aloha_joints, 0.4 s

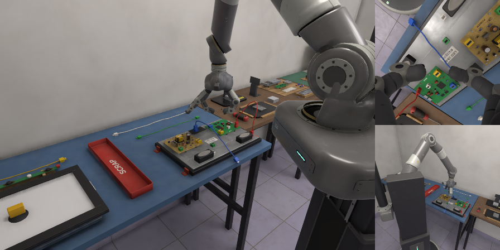R joints 51 43 -25 108 11 46 -82, 209 -474 989, -7 7 -100, 94 -32 -9, 33, tips 0 -29 158, 30 125 157, 0 27 160, -30 125 157. Torso joints 917. Base. Camera 436 501 1447, -9 -88 -46, -100 9 3
[0.893, 0.745, -0.435, 1.884, 0.190, 0.808, -1.439, 0.22, 0.000, -0.029, 0.158, 0.030, 0.125, 0.157, 0.000, 0.027, 0.160, -0.030, 0.125, 0.157, 0.917, 0.000, 0.000, 0.000]

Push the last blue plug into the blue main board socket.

[1.151, 0.606, -0.178, 2.176, 0.114, 0.455, -2.042, 0.22, 0.000, -0.029, 0.157, 0.030, 0.125, 0.157, 0.000, 0.027, 0.160, -0.030, 0.125, 0.157, 0.917, 0.000, 0.000, 0.000]
